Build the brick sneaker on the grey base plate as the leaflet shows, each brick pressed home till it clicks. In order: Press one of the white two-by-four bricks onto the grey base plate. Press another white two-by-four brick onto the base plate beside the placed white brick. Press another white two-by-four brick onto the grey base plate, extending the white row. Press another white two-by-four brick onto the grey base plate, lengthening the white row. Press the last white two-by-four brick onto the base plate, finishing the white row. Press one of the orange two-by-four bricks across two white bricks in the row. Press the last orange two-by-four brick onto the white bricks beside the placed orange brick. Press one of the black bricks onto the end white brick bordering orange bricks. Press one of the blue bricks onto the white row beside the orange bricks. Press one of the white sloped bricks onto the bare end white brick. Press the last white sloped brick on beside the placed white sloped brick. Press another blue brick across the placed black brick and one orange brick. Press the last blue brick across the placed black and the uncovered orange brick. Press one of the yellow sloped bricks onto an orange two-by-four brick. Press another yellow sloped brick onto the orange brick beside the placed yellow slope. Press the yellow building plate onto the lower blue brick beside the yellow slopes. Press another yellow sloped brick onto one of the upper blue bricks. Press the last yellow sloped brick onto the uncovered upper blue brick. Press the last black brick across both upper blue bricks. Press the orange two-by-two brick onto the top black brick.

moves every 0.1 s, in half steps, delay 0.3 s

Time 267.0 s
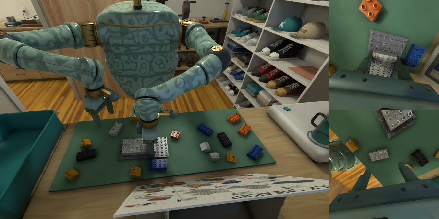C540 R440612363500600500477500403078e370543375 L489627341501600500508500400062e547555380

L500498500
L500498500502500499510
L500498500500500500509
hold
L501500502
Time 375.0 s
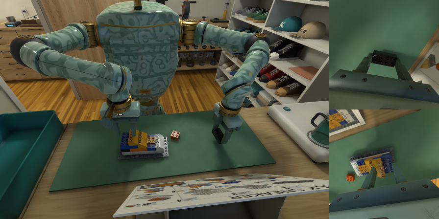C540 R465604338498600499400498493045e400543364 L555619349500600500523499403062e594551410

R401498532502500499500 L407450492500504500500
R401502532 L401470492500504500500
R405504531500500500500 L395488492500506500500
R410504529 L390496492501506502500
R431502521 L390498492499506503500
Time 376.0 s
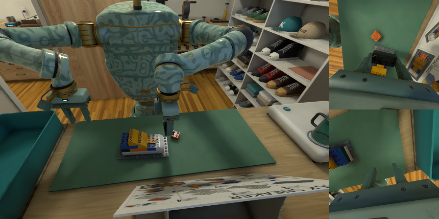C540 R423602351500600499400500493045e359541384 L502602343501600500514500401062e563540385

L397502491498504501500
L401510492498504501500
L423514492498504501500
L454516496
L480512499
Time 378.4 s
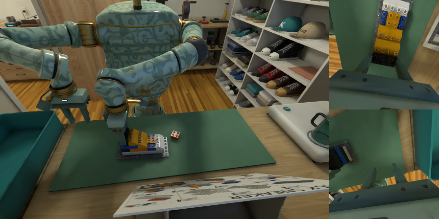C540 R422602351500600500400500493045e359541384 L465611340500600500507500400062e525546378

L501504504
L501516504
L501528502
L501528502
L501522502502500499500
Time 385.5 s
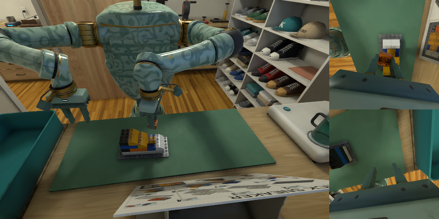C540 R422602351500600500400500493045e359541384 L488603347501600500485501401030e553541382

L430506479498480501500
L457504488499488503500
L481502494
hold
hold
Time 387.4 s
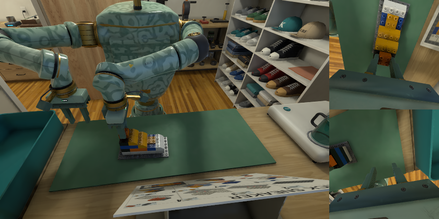C540 R422602351500600500400500493045e359541384 L465607339500600500507500400030e525544378

L501510504
L501518502
L503520501
L503514501
L503508501
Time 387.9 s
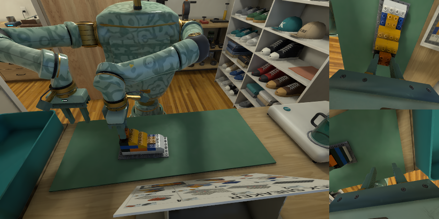C540 R422602351500600500400500493045e359541384 L465607339500600499507499400030e526544378

L501502502
hold
hold
L501498502500500500500
hold
hold
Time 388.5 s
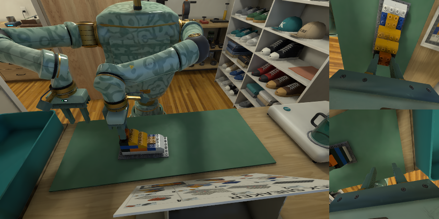C540 R422602351500600500400500493045e359541384 L465607339500600500507500400030e526544378

hold
L500498500500500500530
hold
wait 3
L501490504
L500476506499500498500
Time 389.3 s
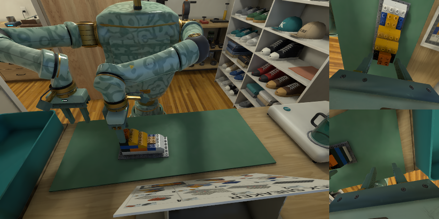C540 R422602351500600500400500493045e359541384 L465607339500600500507500400060e526544378

L502458527
L501446555
L502456585
L501478606
L503496616
L503502616504498499500
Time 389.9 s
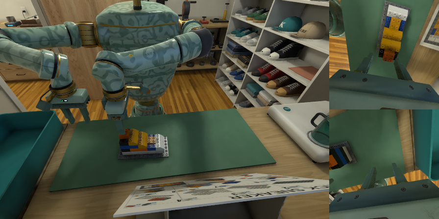C540 R422602351500600500400500493045e359541384 L465599345500600499507499400060e529538379

L502510614
L502516608
L501516583
L502512551
L500506523
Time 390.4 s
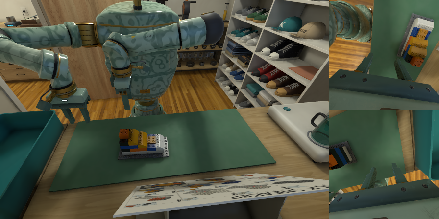C540 R422602351500600500400500493045e359541384 L464597374500600499508499400060e534530381

hold
hold
hold
hold
hold
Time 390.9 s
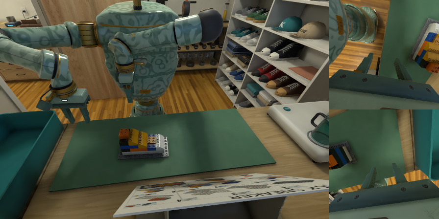C540 R422602351500600500400500493045e359541384 L464600386500600500508500400060e533528381

hold
hold
hold
hold
hold
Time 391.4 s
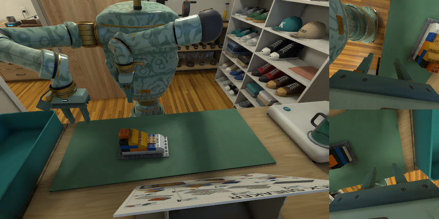C540 R422602351500600500400500493045e359541384 L463600386500600500507500400060e533528381

hold
hold
hold
hold
hold
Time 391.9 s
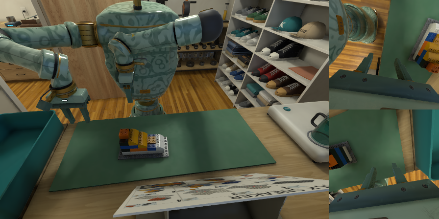C540 R422602351500600500400500493045e359541384 L463600386500600500508500400060e533528381

done
